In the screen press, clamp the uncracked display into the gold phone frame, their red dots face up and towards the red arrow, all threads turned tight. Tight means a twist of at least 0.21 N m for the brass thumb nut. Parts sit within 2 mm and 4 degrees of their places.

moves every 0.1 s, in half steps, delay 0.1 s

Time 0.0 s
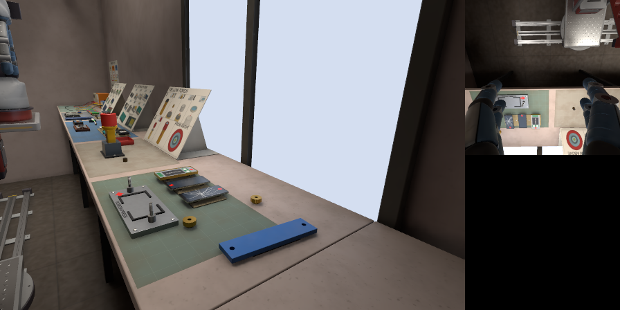C516 R374497395499600500442500581126t518426647i518574647m482574647r482426647e319386455

hold
R510504504500510500500t500504500i500496500m500496500r500504500
R524512513500526500500t500507500i500493500m500493500r500507500
R547522524500550500500t500510500i500490500m500490500r500510500
R569532535500574500500t500510500i500490500m500490500r500510500
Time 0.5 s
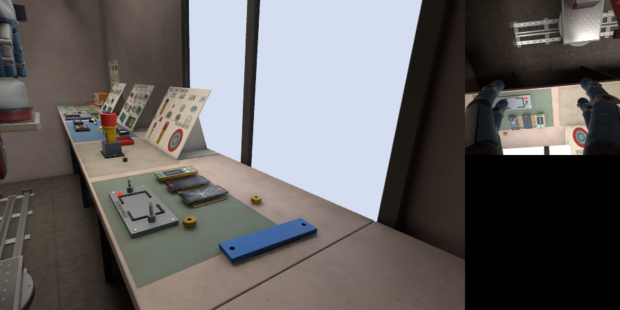C516 R378499398499600500458500591117t518433647i518566647m482566647r482434647e322387454

R586540544500590500500t500509500i500490500m500490500r500510500
R595544547500600500500t500507500i500490500m500490500r500510500
R597544550500606497500t500505500i500489500m500489500r500511500
R597544550500606497500t500505500i500489500m500489500r500511500
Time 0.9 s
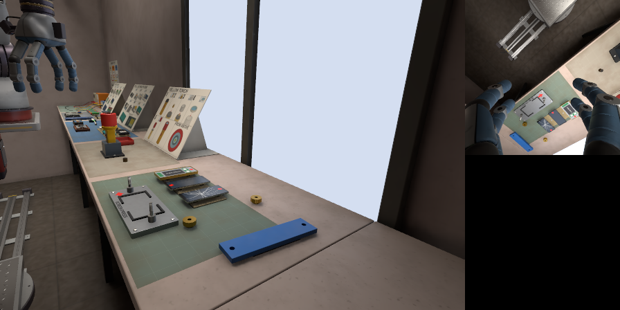C516 R398508407499600500525501597094t518444647i518554647m482554647r482446647e335392451

R597544550500606497500t500506500i500489500m500489500r500511500
R599546548501606499500t500507500i500491500m500491500r500509500
R600546550501608499500t500508500i500496500m500496500r500504500
R600546550500610500500t500509500i500497500m500497500r500503500
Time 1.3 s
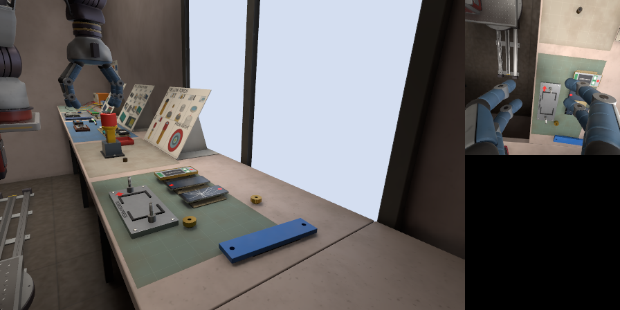C516 R418517417499600500585501553075t518452647i518543647m482543647r482457647e351399451

R602546551499612499500t500499500i500496500m500496500r500504500
R602548551500612497500t500509499i500479497m500479497r500521497
R602550551500610497500t500500499i500499500m500499500r500501500
R600558553501610499500t500504500i500504500m500504500r500496500
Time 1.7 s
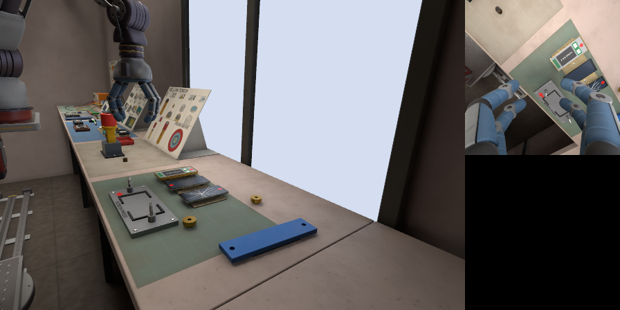C516 R440527428499600500597501476056t518459646i518531646m482531646r482469646e367411453

R593572548501604499500
R579592540501588499500
R561604530500566497500
R538606518499542499500
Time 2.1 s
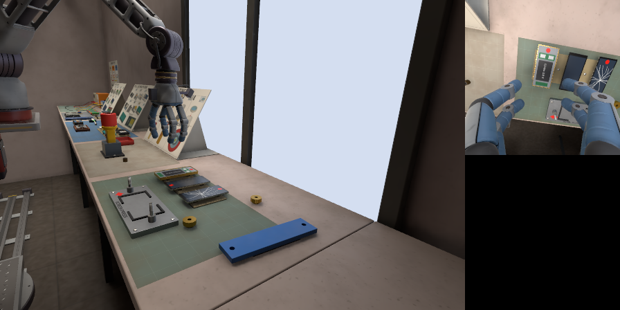C516 R457545436499600500564501423065t518459647i518540647m482540647r482460647e383427455

R518590510499522499500
R506566503501510499500
R500540500
R499522499
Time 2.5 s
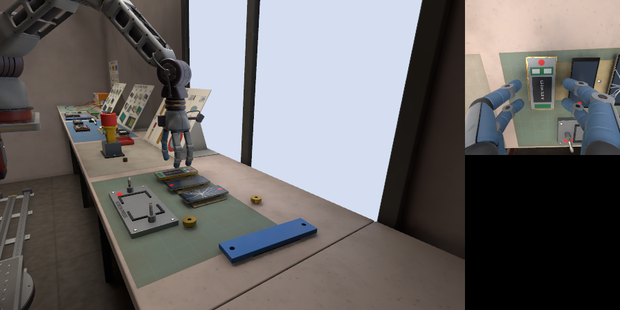C516 R459559438500600501556501417065t518459647i518541647m482541647r482459647e389437455

R500510500
hold
hold
hold
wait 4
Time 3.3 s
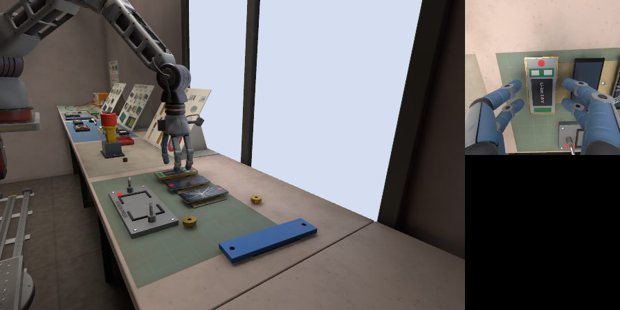C516 R459560438500600500556500417065t518459647i518541647m482541647r482459647e389438455

R496514499
R496526499497500500500
R496534499
R499528501500500500500
R500518500
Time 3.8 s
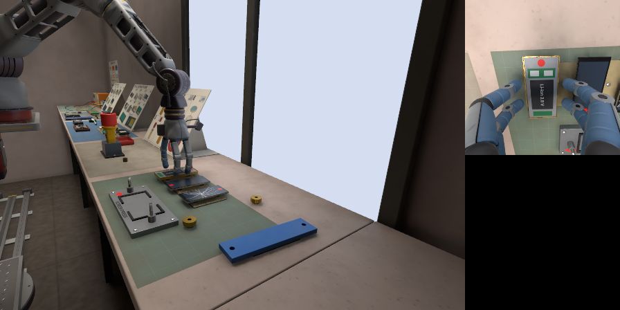C516 R458566437500600499556500417065t518459647i518541647m482541647r482459647e391441454

R500506500
hold
hold
Rt500503500i500497500m500497500r500503500
Rt500505500i500495500m500495500r500505500
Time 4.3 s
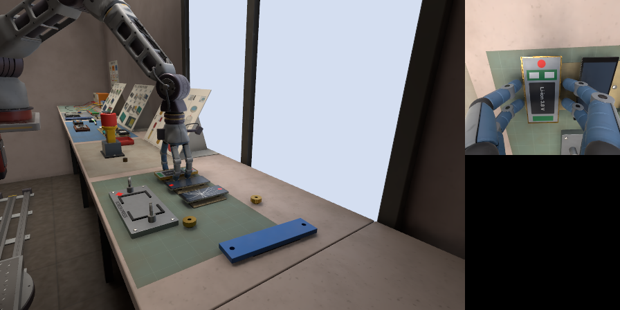C516 R458567437500600500556500417065t518460647i518540647m482540647r482460647e391441454

hold
Rt500505500i500495500m500495500r500505500
Rt500505500i500495500m500495500r500505500
Rt500501500i500499500m500499500r500501500
Rt500505499i500493499m500493499r500507499
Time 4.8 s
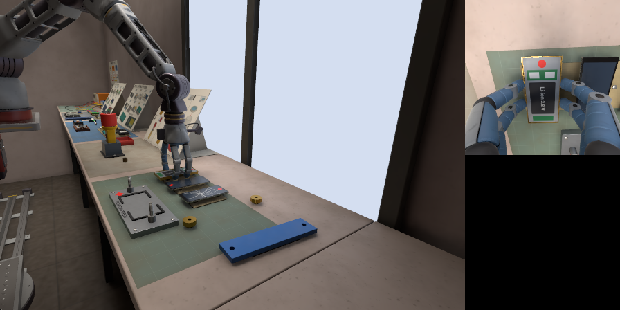C516 R458567437500600500556500417055t518465647i518536647m482536647r482464647e391441454

Rt500509497i500486497m500486497r500513497
Rt500513497i500481496m500481496r500518496
hold
R500488500
R500470500
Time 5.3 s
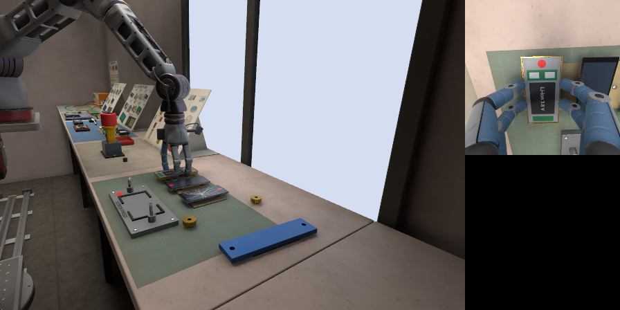C516 R458567438500600500556500417053t518466646i518535646m482534646r482466646e391441454

R499442490500492500500
R496418470500476500500
R490420445500454500500
R485450419500432500500
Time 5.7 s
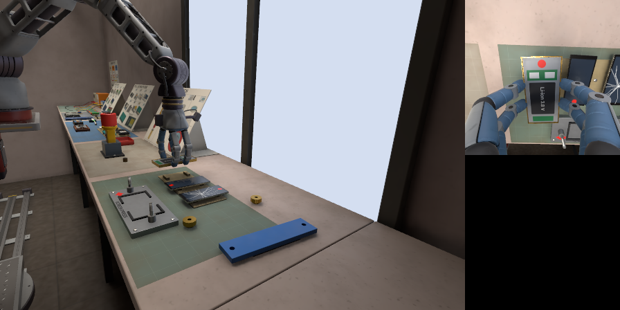C516 R457552432500600500569500428053t518466646i518535646m482534646r482466646e386433452

R482480402500416500500
R480494395500412500500
R482500397499410501500
R480502398499410501500
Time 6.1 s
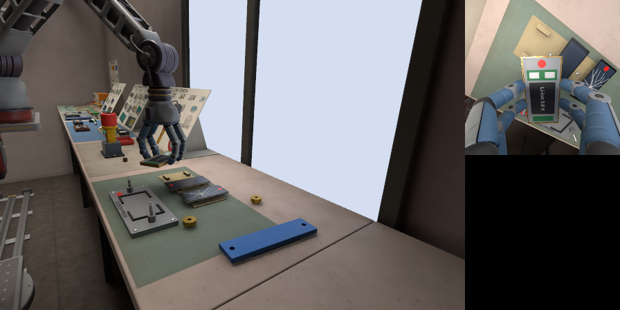C516 R453550411500600500598500481053t518466646i518535646m482534646r482466646e383434441

R480502398500410500500
R482502397500412500500
R483522409500420500500
R487552428499436499500
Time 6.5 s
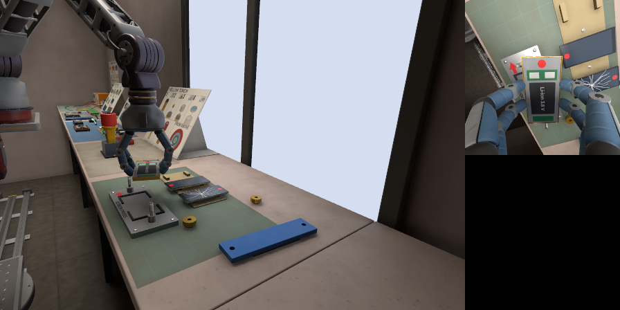C516 R449551390500600500591500541053t518466646i518535646m482534646r482466646e381439430

R490568453497460500500
R496558479499482501500
R499534496500494500500
R500518500
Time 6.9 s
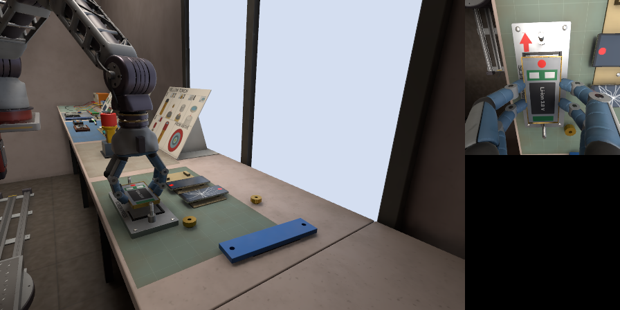C516 R448563384499600500582500558053t518466646i518535646m482534646r482466646e382448425

R500508500
hold
hold
hold
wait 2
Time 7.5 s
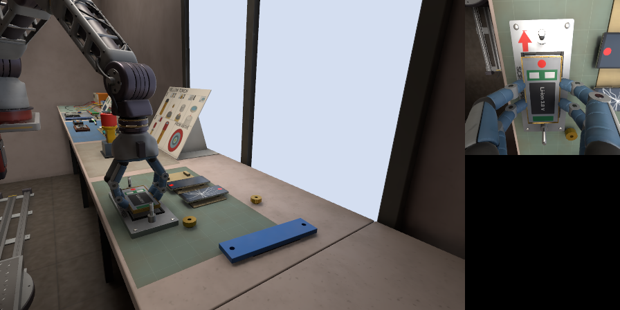C516 R448564384500600500582500557053t518466646i518535646m482534646r482466646e383449425

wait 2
R500506503
R500510503499500499500
R501512501
R500510500
hold
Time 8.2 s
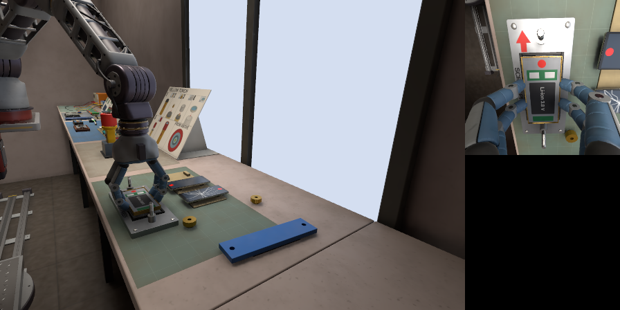C516 R448566384500600499582500557053t518466646i518535646m482534646r482466646e383450425

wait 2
Rt500509499i500487498m500487498r500513498
Rt500503500i500496500m500496500r500504500
Rt500499500i500501500m500501500r500499500
R500496500
R500480500t500499500i500501500m500501500r500499500
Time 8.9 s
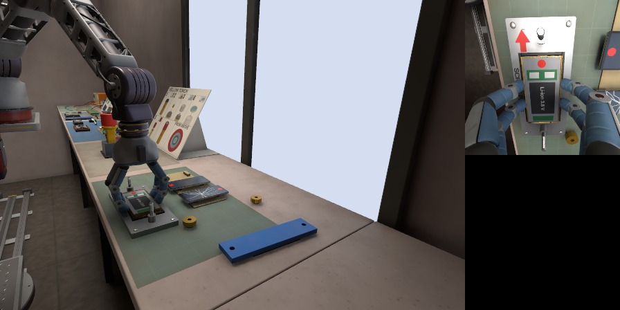C516 R448566384500600499582500558056t518464647i518536647m482536647r482464647e383449425

R500464500
R500456500t500497500i500503500m500503500r500497500
R500462500t500495500i500504500m500505500r500496500
R501476499t500496500i500504500m500504500r500496500
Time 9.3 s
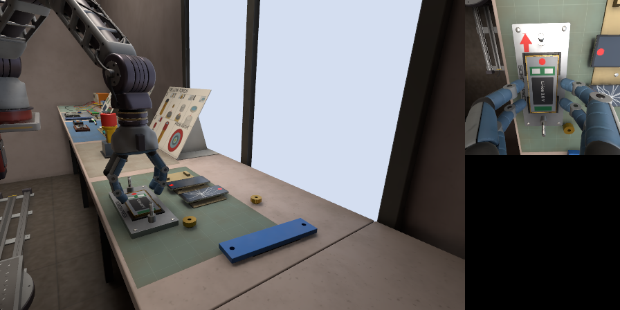C516 R448558384500600499582500557061t518461647i518538647m482538647r482462647e381445426

R500492500
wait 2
Ri500501500m500501500r500499500
Rt500495501i500505501m500505501r500495501
Rt500484502i500516502m500516502r500484502
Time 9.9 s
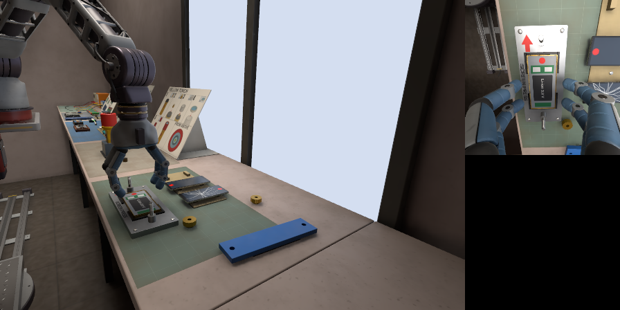C516 R448557384500600499582500557066t518459647i518541647m482541647r482459647e381444426

Rt500476501i500526501m500526501r500474501
Rt500473499i500527499m500527499r500473499
Rt500483498i500519498m500519498r500481498
Rt500490498m500509498
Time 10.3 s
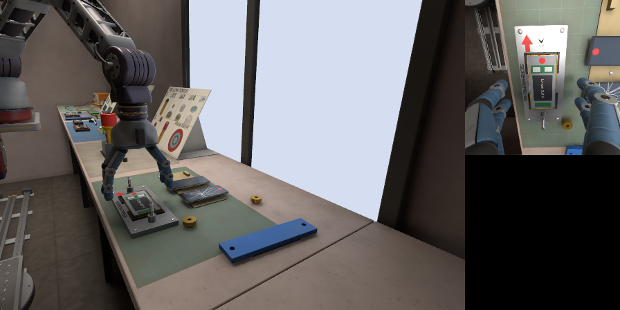C516 R448557384500600499582500557126t518429647i518571647m482571648r482429647e381444426

Rt500497499
hold
R500498500t500506500i500498500m500499500r500502500
R501484501500498500500t500511500i500494500m500495500r500505500
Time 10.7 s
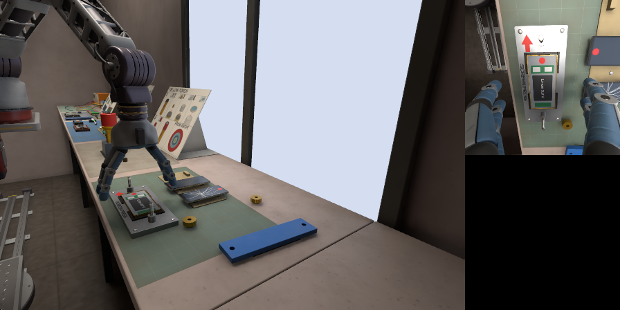C516 R448557384500600499582500557126t518427647i518574647m482573647r482426647e381444426

R506470508500490500500t500512500i500492500m500492500r500508500
R520470528500464500500t500510500i500490500m500490500r500510500
R534482551500436500500t500507500i500490500m500490500r500511500
R544492569500414500500t500505500i500489500m500490500r500511500
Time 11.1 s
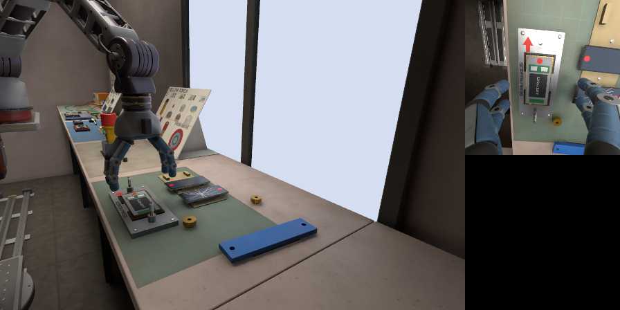C516 R452552390500600499565500576104t518441647i518562647m482562647r482438647e382441430

R545498576500404500500t500504500i500490500m500489500r500510500
R549500581499398501500t500504500i500490500m500489500r500511500
R549502581499398501500t500505500i500489500m500489500r500511500
R549504581500398500500t500506500i500490497m500489496r500511497
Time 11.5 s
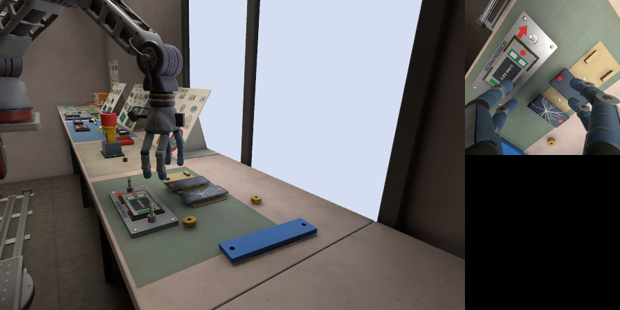C516 R461552404500600499509501600089t518446647i518551647m482551647r482449647e386442437

R545512576500404500500t500507500i500489493m500489492r500511492
R537534559500426500500t500508499i500490489m500489488r500510488
R524556538500450500500t500508495i500495493m500495493r500504493
R511552517500476500500t500508492i500496493m500496493r500504493
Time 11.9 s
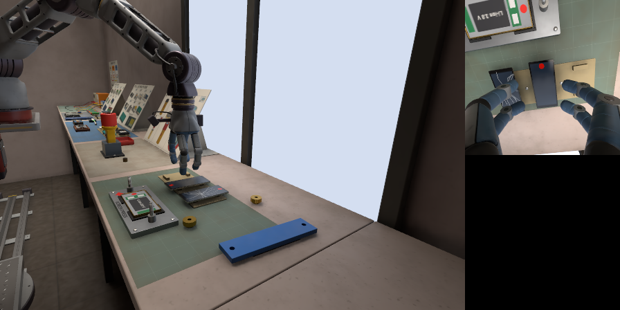C516 R470558419500600499448501585063t518457645i518536638m482535636r482464637e392449445

R503536508500492500500t500507492i500497495
R500520500t500505493i500498496
R500510500t500504495
R501502499t500503497i500499500
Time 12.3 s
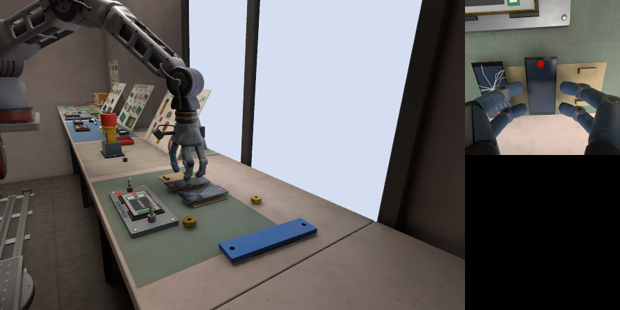C516 R470564420500600499445501583053t518465636i518533633m482533633r482467633e394453446

Rt500501502i500495499m500496499r500504499
Rt500499501i500501500m500501500r500499500
Rt500500499i500500499m500499500r500501500
Rt500501496i500502500m500502500r500498500
Rm500501500
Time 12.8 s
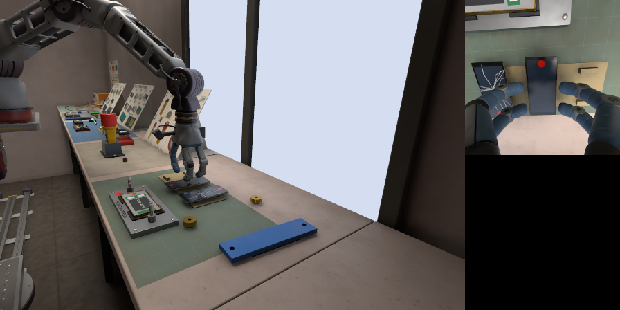C516 R470564420500600499445501584050t518466633i518533632m482533632r482467633e394453446

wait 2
R500512500
R500524500501498499500
R500532500
R499528499
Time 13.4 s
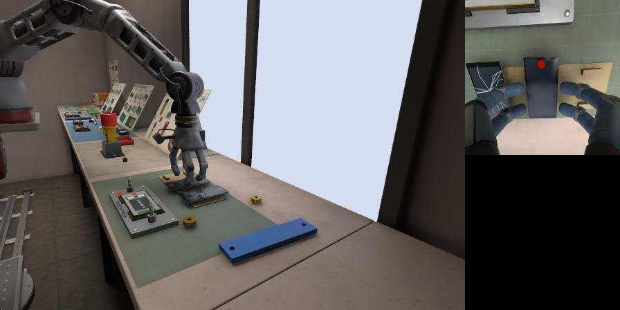C516 R470568420500600500444500583050t518466633i518533632m482533632r482466633e395455445

R500516500
hold
hold
R500502500
Rt500502498i500499498m500498498r500502498
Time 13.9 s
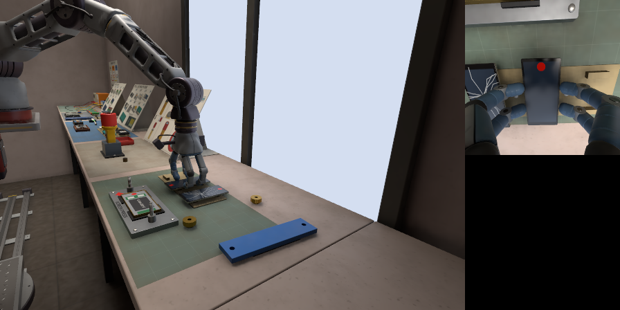C516 R470570419501600500444500583050t518466633i518533632m482533632r482466633e395457445

Rt500505498i500495498m500495498r500505498
hold
Rt500499501i500501500m500496500r500504500
Rt500501500i500497499m500497499r500502499
Rt500503500i500493498m500493498r500505498
R500498500t500503499
R500482500
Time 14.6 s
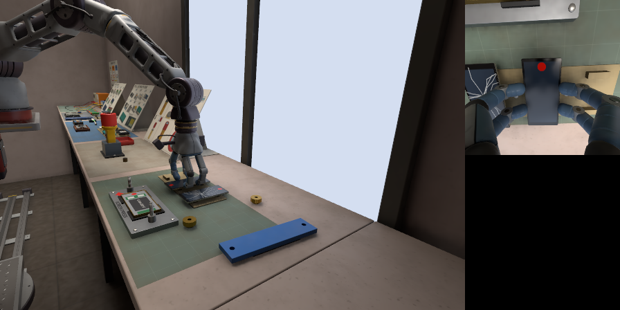C516 R470570419501600500444500583047t518468632i518531631m482531631r482469631e395457445

R499460499500504500500i500494498m500494498r500506498
R493434487500518500500
R484424470500536500500t500504499
R472444452500558500500
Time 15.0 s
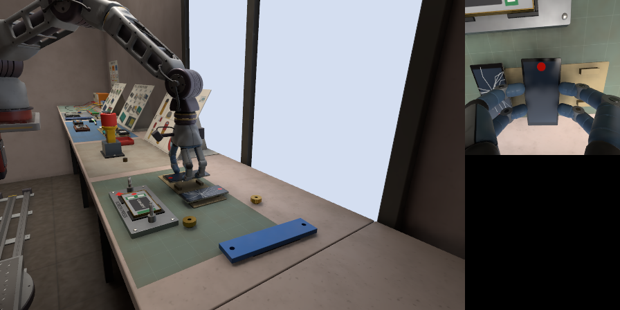C516 R469560418501600500452501587047t518468632i518531631m482531631r482468631e392449444

R463474441500574500500
R459494436501582501500
R459498433501584501500
R459502433501584501500
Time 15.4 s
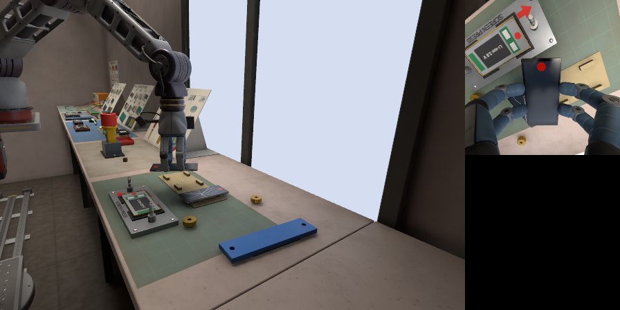C516 R462555406500600500502500600047t518468632i518531631m482531631r482468631e387444437

R459500433500584500500
R459500433500584500500
R461502435500582500500
R466522446500570500500
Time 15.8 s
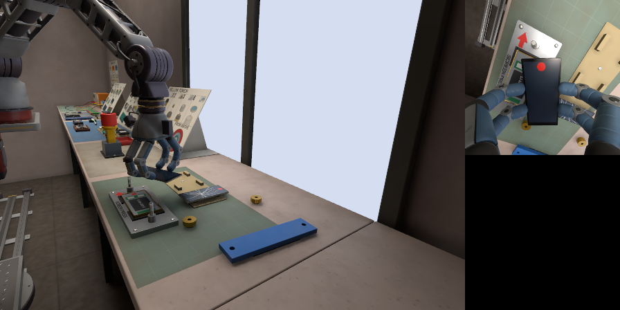C516 R453555392500600500559500581047t518468632i518531631m482531631r482468631e382443430

R473542459500554500500
R486548477500530500500
R494536492
R500522500
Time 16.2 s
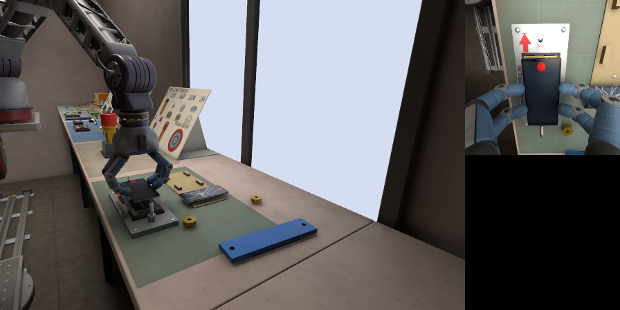C516 R449562385500600500582500558047t518468632i518531631m482531631r482468631e382448425

R499514499500500500500
hold
R500500500
hold
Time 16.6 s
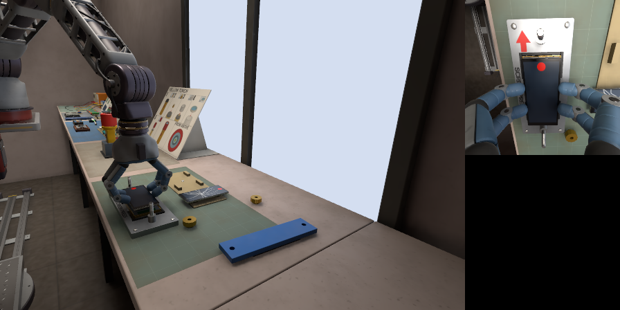C516 R449565384501600500582500557047t518468632i518531631m482531631r482468631e383449425

hold
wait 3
R500508500499500501500
R500516503497500503500
R500516503499500504500
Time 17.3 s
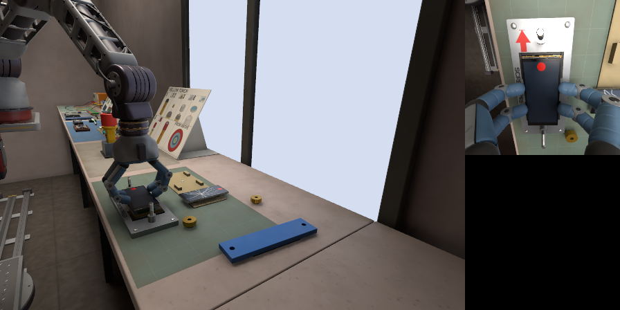C516 R448566384500600499582500557047t518468632i518531631m482531631r482468631e383449425

R500510500
R500506500
R500504500
hold
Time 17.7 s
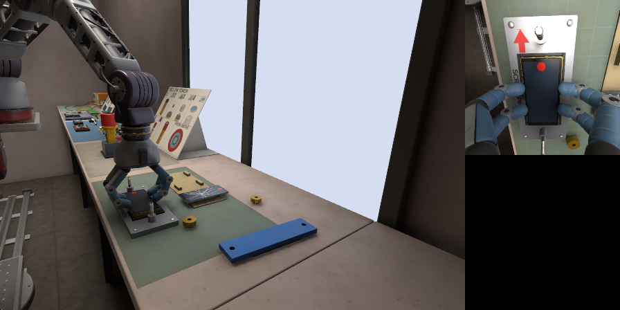C516 R448568385498600499582502557047t518468632i518531631m482531631r482468631e384451425

R500502500
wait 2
R500500500t500502499i500497499m500497499r500503499
R500500500500502500500t500501500i500500501m500500501r500501500
R500498500t500499501i500501500m500501500r500499501
R500494500500500500500t500499502r500499502
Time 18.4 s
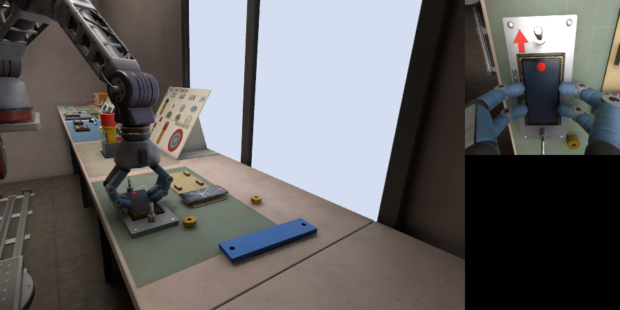C516 R448568385499600499582502557047t518468632i518531631m482531631r482468631e384451425

R500480500t500498503i500502501m500502501r500498503
R500464500t500498502i500504504m500505504r500497503
R501444499m500504504
R501432499
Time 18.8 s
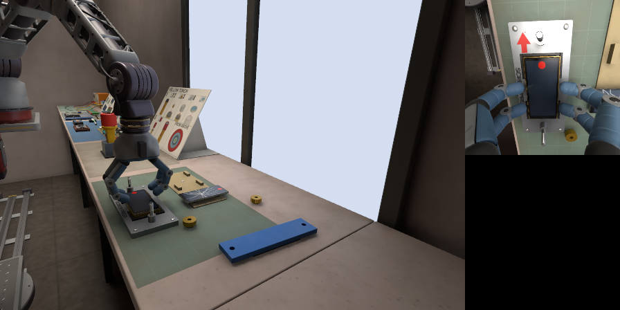C516 R449561385499600499582502557053t518465635i518535634m482535634r482465635e382447426

R500438500i500501501
R500454500
R500478500
R500492500
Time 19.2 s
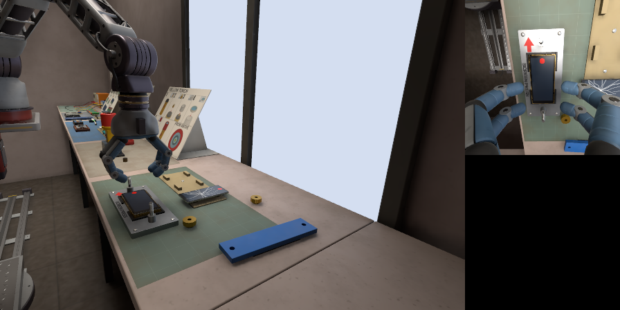C516 R448551385499600499582502557055t518465635i518536635m482536635r482465635e380441428

hold
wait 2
B500494500
B500484500
B500471500
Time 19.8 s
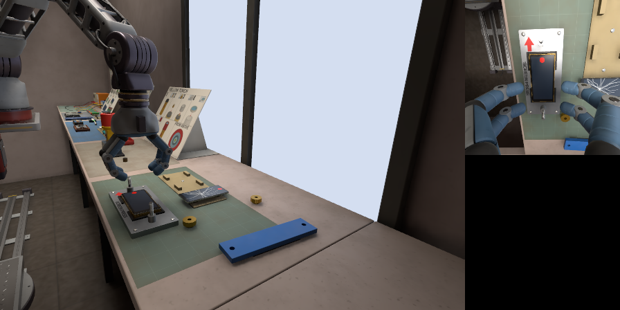C516 R450551383499600499582502557055t518465635i518536635m482536635r482465635e382441425

B499460501
B499450501
B499442501
B499436500
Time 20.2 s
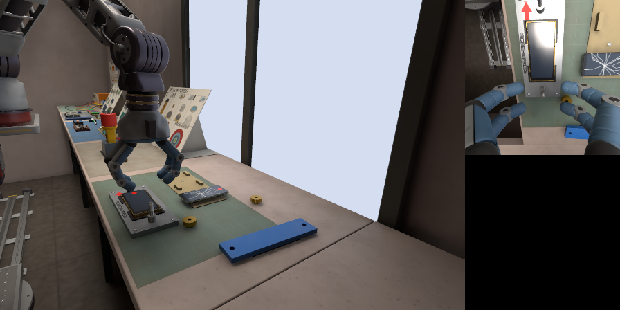C516 R461551367499600499582502557055t518465635i518536635m482536635r482465635e393441410

B499433501
B499431501
B499432501
B499435500
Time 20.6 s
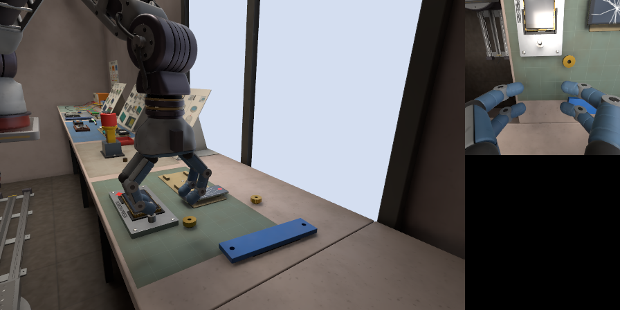C516 R478551344499600499582502557055t518465635i518536635m482536635r482465635e409441387

B499440501
B499447501
B499456501
B499466500
